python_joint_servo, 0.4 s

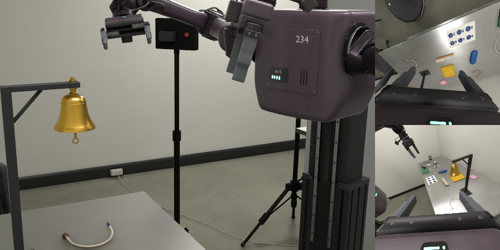R joints 82 122 -62 113 -49 67 -107, 361 -394 456, 48 79 -39, 82 -56 -12, 110. L joints 149 35 -125 94 -73 41 -75, 523 172 449, 22 -16 -96, 66 75 3, 110. Torso joints 817. Base. Camera 1173 775 567, -64 -73 -24, -75 66 0
right.servo_j([1.434, 2.132, -1.083, 1.975, -0.850, 1.164, -1.859])
right.gripper.move(0.110)
left.servo_j([2.600, 0.604, -2.180, 1.644, -1.279, 0.721, -1.301])
left.gripper.move(0.110)
torso.move(0.817)
base.move(0.000, 0.000, 0.000)

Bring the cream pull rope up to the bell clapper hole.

right.servo_j([1.442, 2.145, -1.084, 1.985, -0.851, 1.170, -1.858])
left.servo_j([2.610, 0.615, -2.176, 1.659, -1.283, 0.720, -1.296])
base.move(0.074, -0.015, 0.011)
